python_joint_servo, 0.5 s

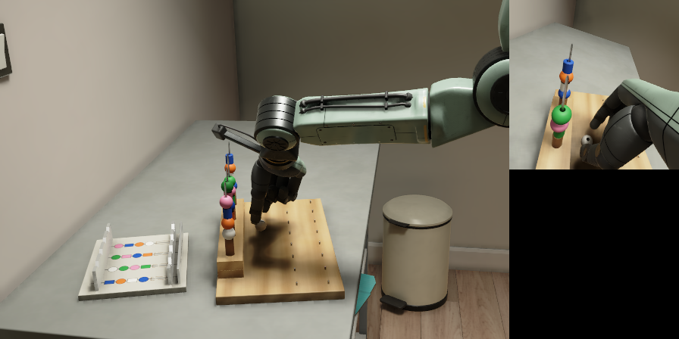R joints 24 3 82 -40 -76 109, 461 -312 61, 27 -15 -95, -50 -87 0, 15, tips 19 32 149, 21 81 150, 8 52 90, -13 48 80. Torso joints 829. Camera 587 813 567, -10 -93 -35, -99 12 -5
arm.servo_j([0.416, 0.059, 1.427, -0.698, -1.321, 1.901])
arm.gripper.move(0.015)
arm.move_thumb(0.019, 0.032, 0.149)
arm.move_index(0.021, 0.081, 0.150)
arm.move_middle(0.008, 0.052, 0.090)
arm.move_ring(-0.013, 0.048, 0.080)
torso.move(0.829)

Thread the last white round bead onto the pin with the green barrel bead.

arm.servo_j([0.420, 0.064, 1.406, -0.695, -1.307, 1.912])
arm.move_thumb(0.019, 0.031, 0.149)
arm.move_index(0.020, 0.081, 0.150)
arm.move_middle(0.008, 0.053, 0.089)
arm.move_ring(-0.013, 0.048, 0.079)
